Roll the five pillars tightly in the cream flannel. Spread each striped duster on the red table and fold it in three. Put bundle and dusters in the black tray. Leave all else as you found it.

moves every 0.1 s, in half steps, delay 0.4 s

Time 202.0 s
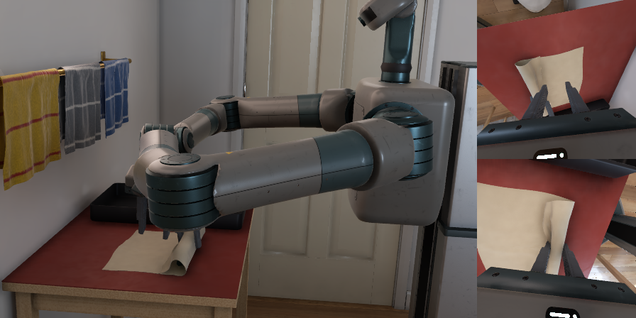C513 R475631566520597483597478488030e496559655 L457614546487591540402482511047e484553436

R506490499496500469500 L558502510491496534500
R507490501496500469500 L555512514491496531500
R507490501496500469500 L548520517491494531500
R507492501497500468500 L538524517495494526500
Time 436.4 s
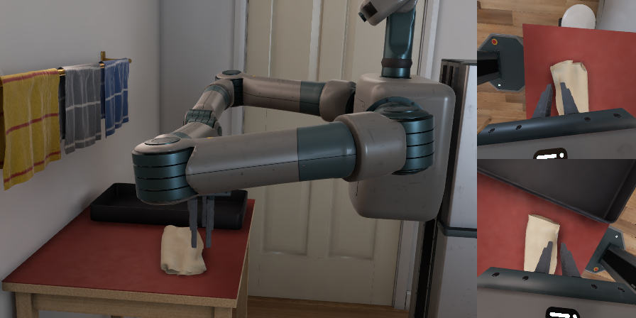C513 R479622582500600500599500512021e499539663 L483622547500600500401500488022e473554463

R503514515491500498500 L504510531507500501500
R503518512 L504512534507500501500
R504520508496500499500 L504516531506500502500
R505524504 L503522522
R503524502 L505528514
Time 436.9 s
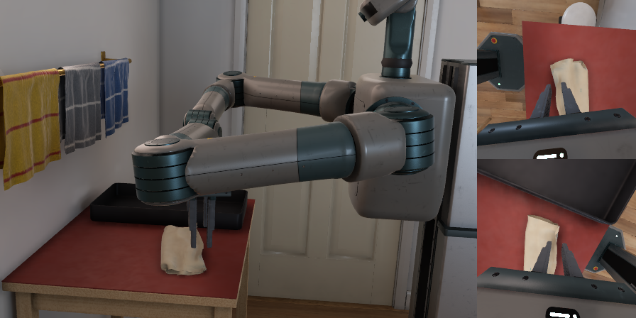C513 R479623583500600498599500512027e501541666 L483623550500600502401500488026e473554465

R503520500 L502526507
R501516498 L503520502
L503512500
hold
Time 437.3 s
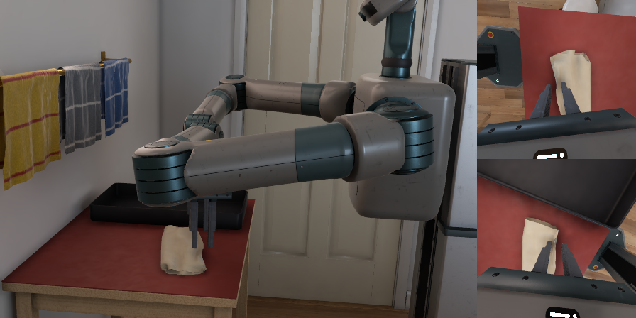C513 R479626585501600495599500512027e503543668 L483625554499600504401500488026e473556467

hold
hold
L500500500
R503500500500500500495 L500500500501500498496
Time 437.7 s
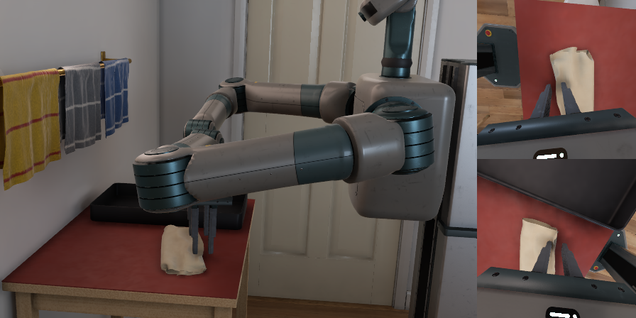C513 R479629585501600495599500512027e503545668 L483629555499600505401500488026e473559468

R500500500
R498500499500500500490 L498500499500500500495
R496500499 L496500499500500500500
R496500499500500500495 L494500498500500500495
R494500498 L494500498
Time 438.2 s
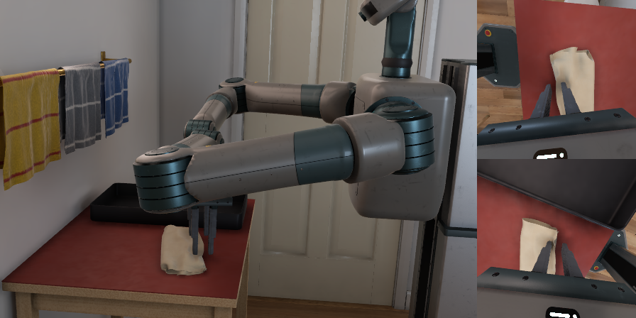C513 R479629585500600495599500512027e503545668 L483629555499600505401500488022e473559468

R494500498500500500497 L494500498500500500497
R494500498 L494500498
R494500498500500500495 L494500498500500500495
R494500498 L494500498
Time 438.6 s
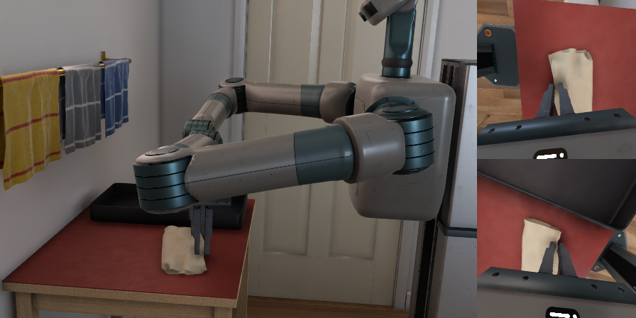C513 R478629585500600495599500512012e502545668 L483629555499600505401500488012e473559468

R493500499 L494502498
L494502498
hold
hold
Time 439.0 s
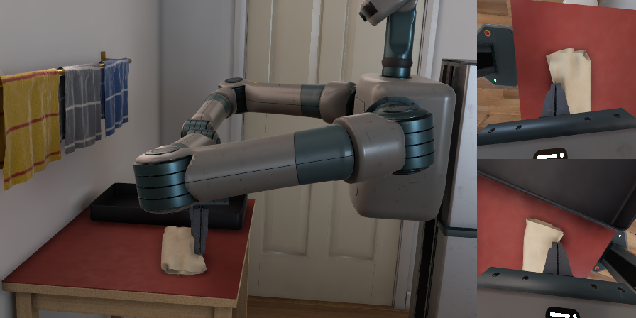C513 R477629584500600495599500513002e502546667 L481629555499600505401500488002e473559467

hold
hold
R497492500 L497494498
R494484501 L492486497502500501500
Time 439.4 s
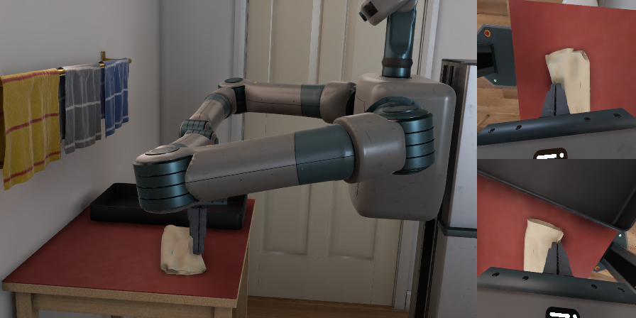C513 R476629584500600495599500512002e502546667 L481629555500600505401500488002e473559467

R488472499 L488474496
R486462499 L484464495
R482456497 L481458495
R480456497e495472491 L478456496
R474458495e493472487 L475460496
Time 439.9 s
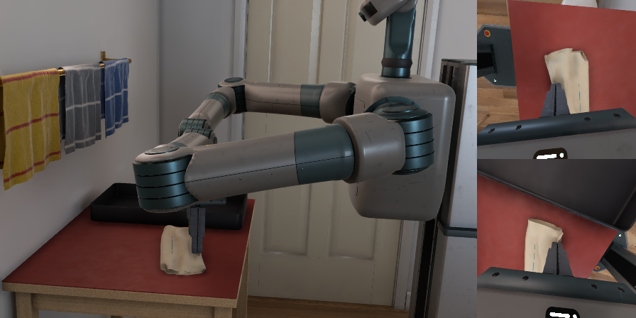C513 R475628585500600495599500512002e502544667 L479628555499600505401500488001e473558467

R471462495 L471464495
R466468494 L468466496
R466468494500500500500 L465468496
R471474495 L472474496
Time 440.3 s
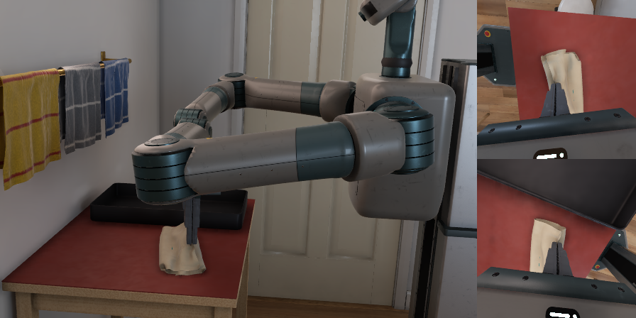C513 R472621584500600495599500512002e501541666 L476622554499600506401500488001e473555466

R478480496 L478480496e500482497
R487488497
hold
R500496500
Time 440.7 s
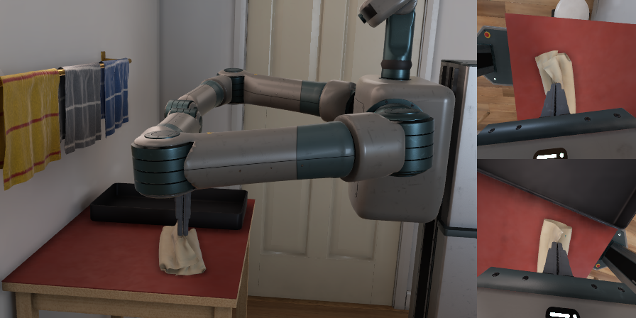C513 R466616583501600495599500512002e500538664 L471616553499600506401500488001e473551465

hold
hold
L501498498
hold
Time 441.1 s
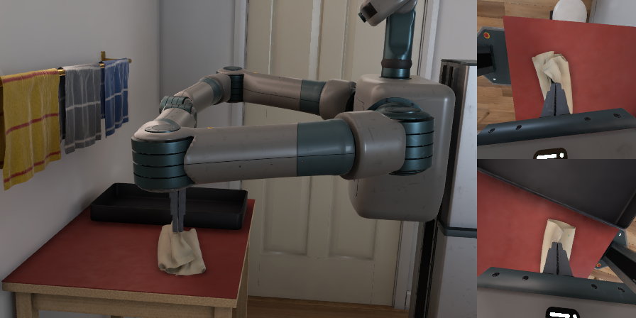C513 R464614583501600495599500512002e500536663 L468615553499600506401500488001e473549465

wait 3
R491494498 L491492498
R480486497 L480486497
R464478495 L462478493
R452474493 L451476492
R443482492 L442482490
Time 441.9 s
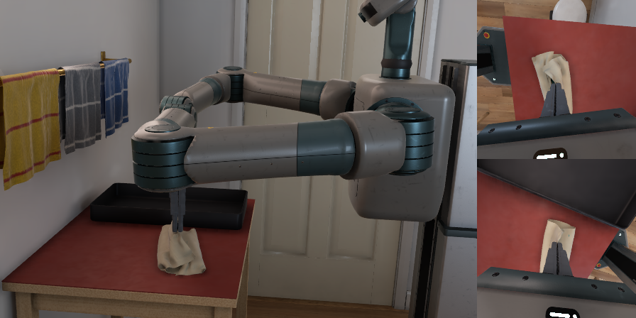C513 R464614583501600495599500512002e500536663 L468614553499600506401500488001e473549465

R439494491 L439492491
R436506491 L436502491
R436512491 L436510491
R441522492e479514458 L439522491
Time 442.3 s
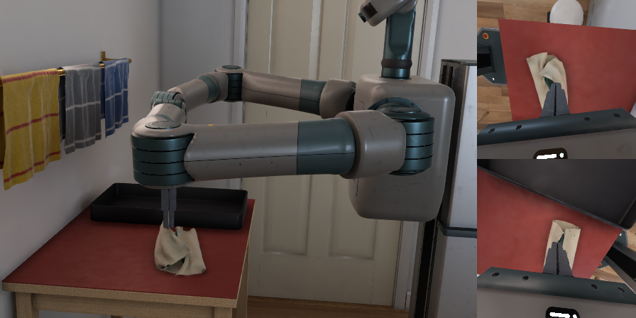C513 R458611582501600495599500512002e498535660 L462611552499600506401500488001e473547464

R445530493 L443532492
R449538494 L448538492
R451544495 L449544494
R456548494 L454548495
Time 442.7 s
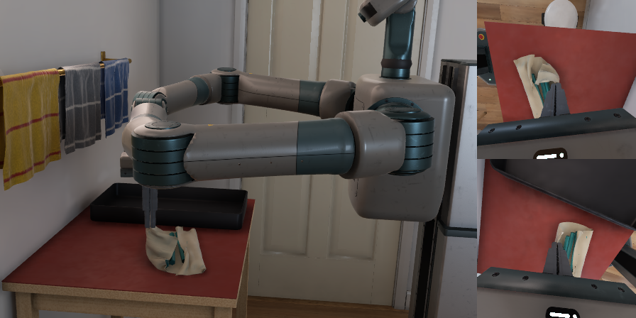C513 R447612581501600495599499512002e495537655 L451612551500600506401500488001e473547465

R461552495 L461552495
R468556496 L466556494
R472556496 L472556496e501526511
R482550497 L481550498
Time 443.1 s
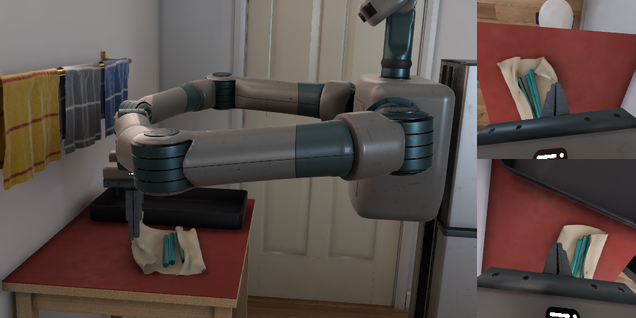C513 R438619580501600495599499512002e492540649 L442619550500600506401500488001e472551466

R488538499 L488540499
R496524499 L496522499
L498510499
L501504498
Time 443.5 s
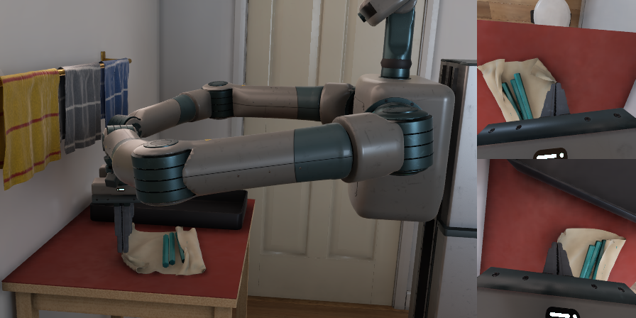C513 R432629579501600495599500512002e490548643 L436629549500600506401500488001e472556468

hold
hold
hold
hold
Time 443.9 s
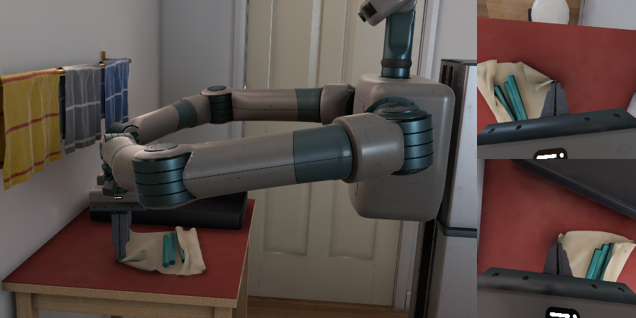C513 R431632579501600495599500512002e490550642 L435632549499600506401500488001e473558469

hold
hold
hold
hold
hold
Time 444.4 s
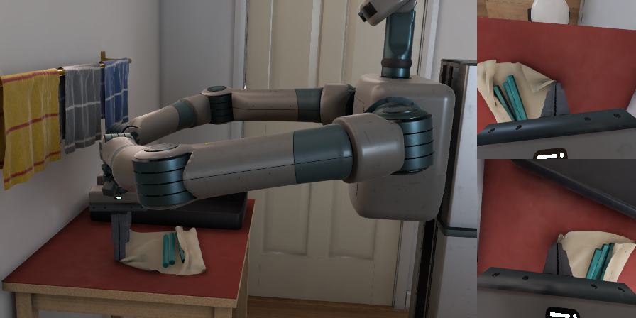C513 R431633579501600495599500512002e490550642 L434632549499600506401500488001e473558469

hold
R500496500499500502510 L501496498500500500507
R499496502 L501496498498498499511
R496496499499500504500 L498496499
R494498501499500504500 L494496501
R494498501499502507500 L493496499
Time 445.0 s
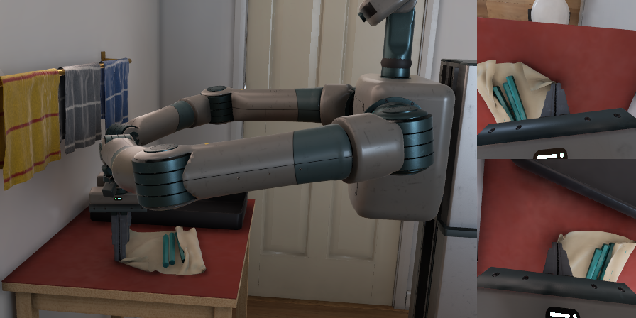C513 R431633579501600495599500512002e490550642 L435632549499600506401500488001e473558469

R492500504499502507500 L491496498
R490498510499500507500 L488498499
R486498515498500506500 L482498497
R480498523499500507500 L478494496
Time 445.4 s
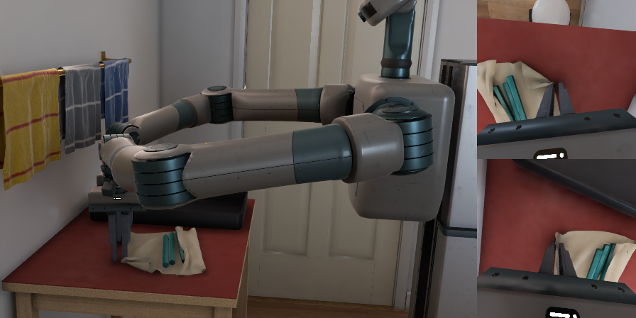C513 R430632579499600494599502512012e490550643 L434632549500600505401500487012e472558470

R478496528499500507503e504496511 L478488496502500501503
R482486527 L487474497506500502500
R493474522502500504495 L500464500509502502494
R503464515 L512460501509504502500
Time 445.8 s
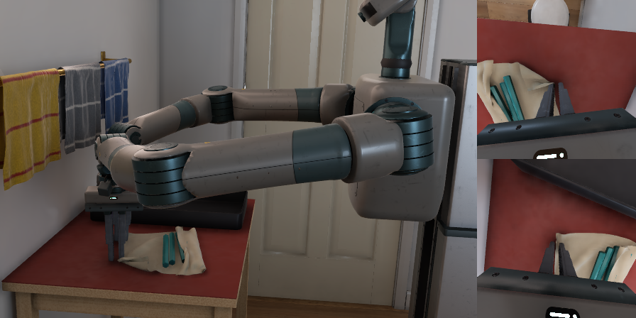C513 R428632580495600494599506512012e491550644 L432632549500600505401500487012e472558470

R511460511503500500496 L517466501509508502500
R521466509 L524480501510516500500
R530474510502500497500 L529490502511522499500
R540484511502500497500 L533498500510526497500
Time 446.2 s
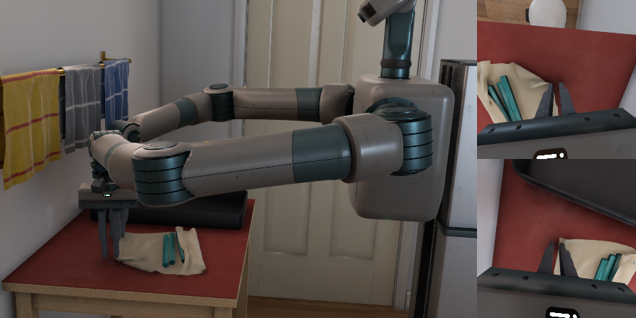C513 R425631584492599494599509512013e491548646 L429629548499600507401500487009e472557469

R544492511502500497500 L534500501510526497503
R549496512502500497500 L533500500510526497503
R549498512502500494503 L534500501511526499495
R549498512502500494503 L534500501511528499500
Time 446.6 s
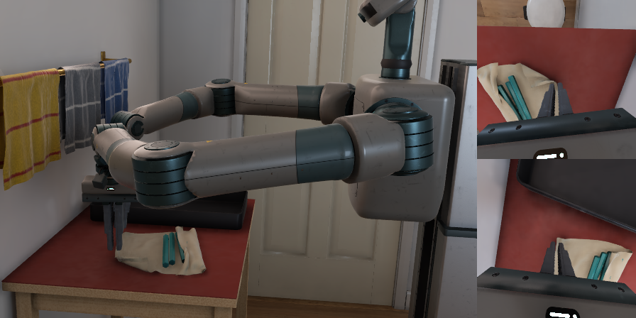C513 R428626586492600495599508512008e492545649 L432625548500599513400500495009e473556465

R549498512501500496496e510494520 L534500501510528500490e506508482
R549498512502500497500 L533500500508528499500
R550498514502500497489 L534500501510526497500
R549498512501500496500 L534500499510526497500
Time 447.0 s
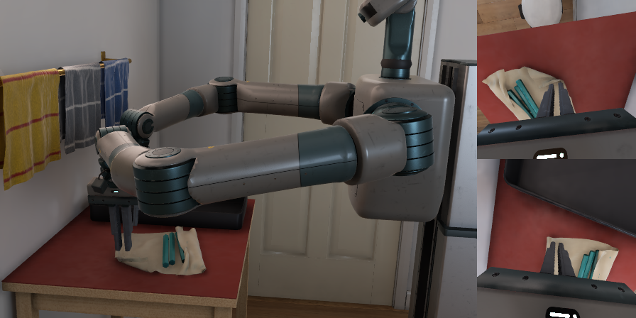C513 R435625588494600497599506512011e495544654 L437625549503598518400501510010e475558460

R549498512501500496500 L534502499511526499500
R549498512501500496500 L532510502512526497500
R550496511504500495500 L528518504512526497500
R550498514 L522522504511522496500
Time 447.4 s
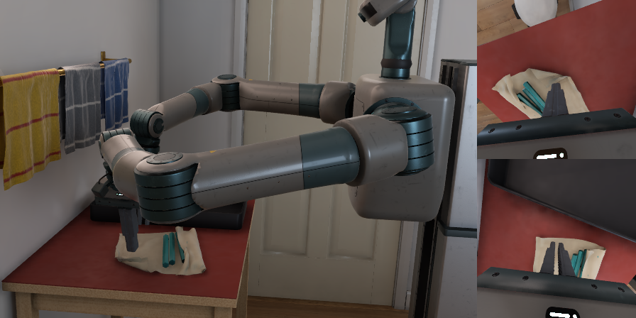C513 R443625590496600498599504512000e497542658 L443626549507597523403501526000e476559457

R549500512504500495500 L516520502508516496500
R544506511 L510518500
R539514508 L504514498
R531518506 L501512496
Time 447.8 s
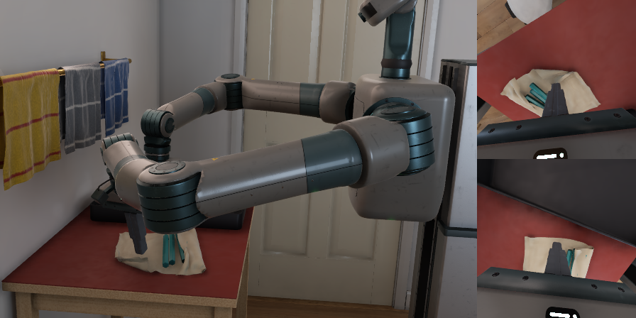C513 R451624592498600499599502512000e500542663 L448628549513595528409500542000e478564453

R523518503e502508507 L498510493
R514512501e502504501 L494506488
R507508501 L491502483
R504508501 L486498476
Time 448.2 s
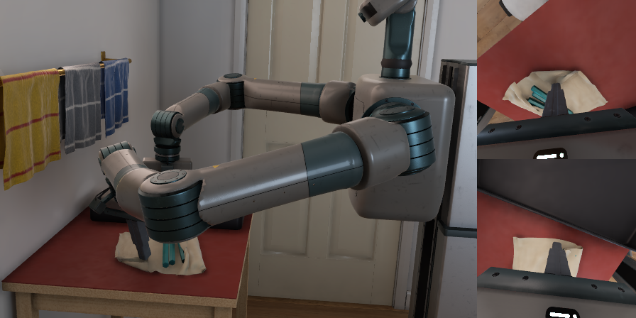C513 R458626594500600500599500512000e501542666 L450631549516594530411500546000e478566453

R503510500 L480498470
R503512500 L477498467
R501512498 L476498466
R501512498 L477498464
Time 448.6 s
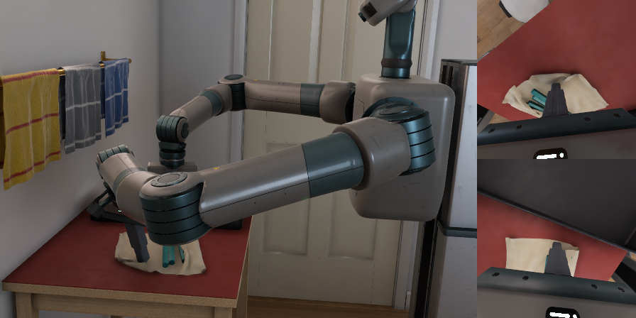C513 R460628594500600500599500512000e502543667 L448632547516594530411500546000e479566452

R501510498 L475498463
R502508497 L475498463
R502506494 L476498466e501492493
R503504490 L476498466
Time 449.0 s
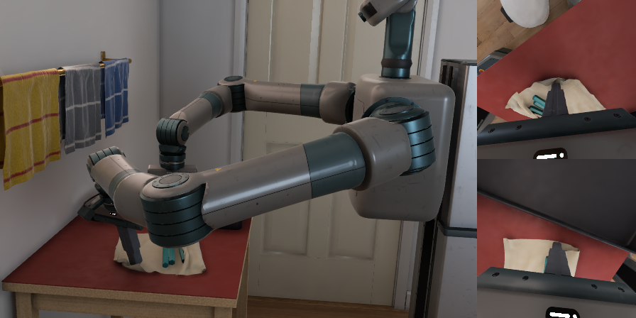C513 R460631594500600500599500512000e502545666 L444632542516594530411500546000e480566449

R504500488 L477498464
R504498488 L475498463
R505498486 L477498464
R504498485 L479490468
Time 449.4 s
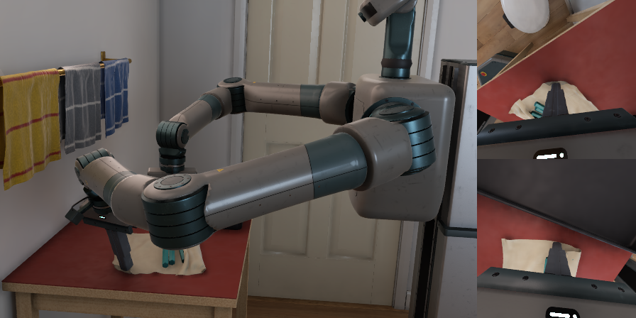C513 R460632594500600500599500512000e501546666 L440632536516594530411500546000e480565447

R503498487 L485484473500496500500
R503498490 L489480481
R503498492 L494480488500494500500
L498484493
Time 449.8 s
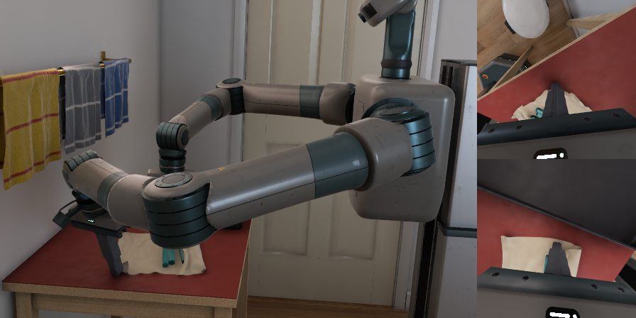C513 R461632592500600500599500512000e501546665 L436632531516594530411500546000e481564446

hold
hold
hold
hold
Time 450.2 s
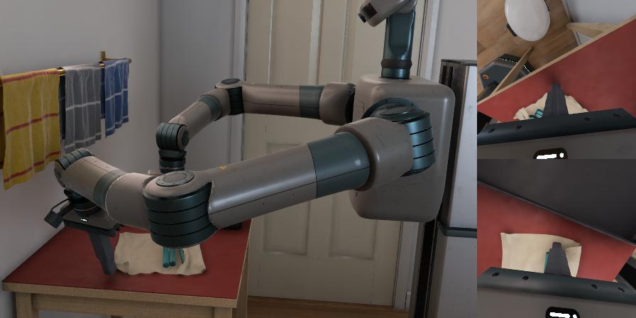C513 R461632590500600500599500512000e500546663 L434630527516594531410500544000e481563444

R500494503 L508496506496498502500
R499490507 L513494513495494504500
R500482510 L520490520491492505500
R503476510 L523488526488490506500
R502470507 L525488530485488506500
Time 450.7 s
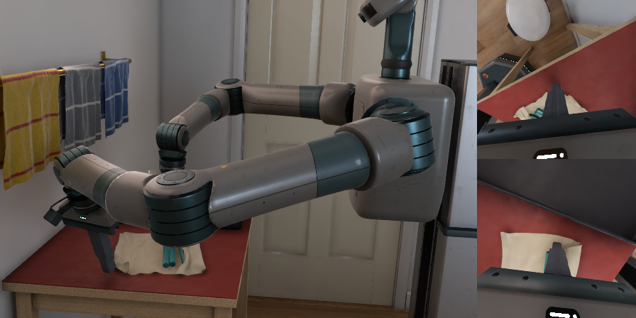C513 R461632590500600500599500512000e500546663 L433629526515594531410500543000e482563443

R502468504500500500510 L527492531485488506500
R504470498500500500507 L530498530486490505500
R509474492e496484495 L530502530486492505500
R514478485500500500506e495486491 L530506530488492503500
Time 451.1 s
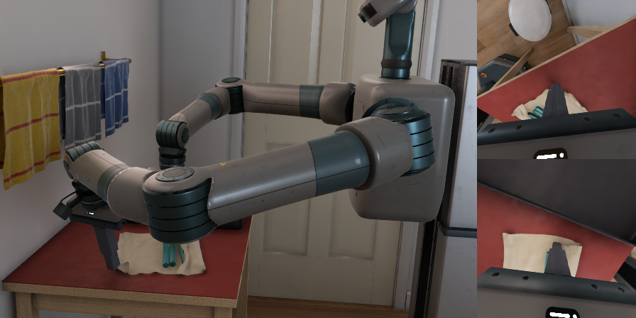C513 R461630591500600500599500512000e500544664 L436627530511596526408500539000e481561445

R517482481500500500512e494486488 L530508530489494504500e489496527
R520484477 L528516526490494503500e489502527
R520484475500500500506 L521520519492496504500
R520484475 L513522513
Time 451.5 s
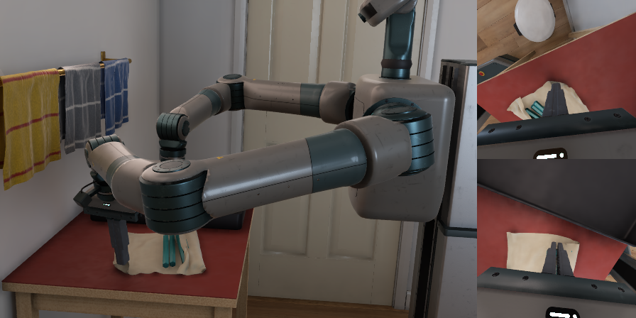C513 R461626591500600500599500512004e501542665 L440627534507598520406500534000e479559448

R521488476500500500506 L508520506
R523492477 L500514497
R524498478 L491506488
R522500482 L483502479
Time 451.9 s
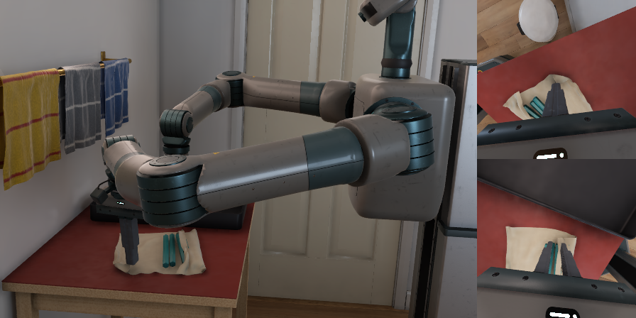C513 R464623587500600500599500512022e499539662 L444630539504599514405500530000e477559453

R518500486 L478500476
L476498472
R506498495500500500503 L475498470
L473498469
